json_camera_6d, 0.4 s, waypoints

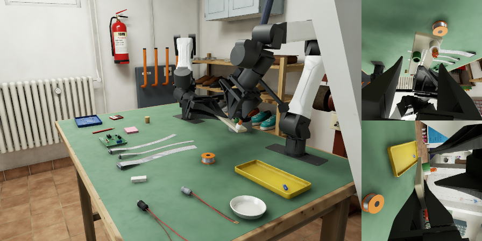R 141 -9 875, 57 51 -65, 25 -86 -45, 8. L 178 -16 835, -41 70 59, -77 8 -63, 64. Camera 372, -3 -96 -27
{"right": {"position": [0.141, -0.009, 0.875], "rotation": [0.786, -0.095, 0.611, 0.249, -0.855, -0.454], "gripper": 0.008}, "left": {"position": [0.178, -0.016, 0.835], "rotation": [0.486, 0.714, -0.504, -0.770, 0.076, -0.633], "gripper": 0.064}}

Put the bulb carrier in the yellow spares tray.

{"right": {"position": [0.140, -0.009, 0.875], "rotation": [0.787, -0.096, 0.610, 0.250, -0.854, -0.457], "gripper": 0.000}, "left": {"position": [0.168, 0.005, 0.847], "rotation": [0.473, 0.716, -0.514, -0.793, 0.091, -0.602], "gripper": 0.064}}
